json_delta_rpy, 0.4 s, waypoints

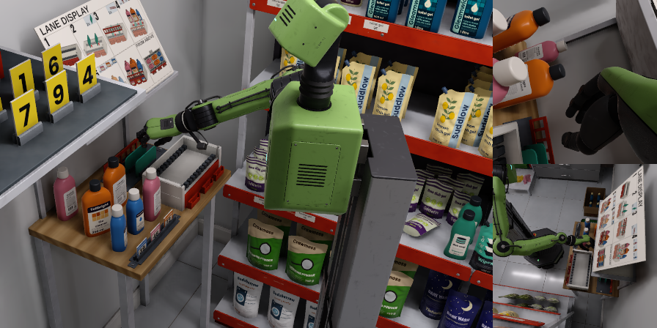R 465 -496 1067, 38 -47 -80, 91 34 23, 21, tips 15 29 124, 24 65 126, 6 65 125, -10 40 66. Base. Camera 179 1065 2125, 0 -82 -58, -100 -4 7

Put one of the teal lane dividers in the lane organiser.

{"arm": {"position": {"x": 25.7, "y": -86.5, "z": -47.8}, "rotation": {"roll": 2.5, "pitch": -0.2, "yaw": -25.5}, "thumb": {"thumb_x": 0.0, "thumb_y": -0.1, "thumb_z": 0.0}, "index": {"index_x": 0.1, "index_y": 0.2, "index_z": 0.0}, "middle": {"middle_x": 0.0, "middle_y": 0.2, "middle_z": 0.1}, "ring": {"ring_x": 0.0, "ring_y": 0.1, "ring_z": 0.3}}, "base": {"forward": 0.1, "left": 0.0, "turn_left": 0.0}}
